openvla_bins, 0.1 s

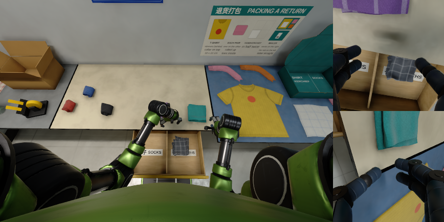R 292 77 843, 0 -21 98, 0 -98 -21, 20, tips 0 -19 145, 12 18 146, -12 18 146. L 26 81 860, -1 46 89, 99 -9 6, 79, tips 0 49 146, 12 -47 147, -12 -47 147. Base. Head 0 62. Camera 1665, 0 -47 -88

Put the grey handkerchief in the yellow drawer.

128 128 128 128 128 128 40 128 128 128 128 128 128 128 128 128 122 118 132 128 126 126 160 128 128 128 128 128 128 128 128 128 128 128 128 128 128
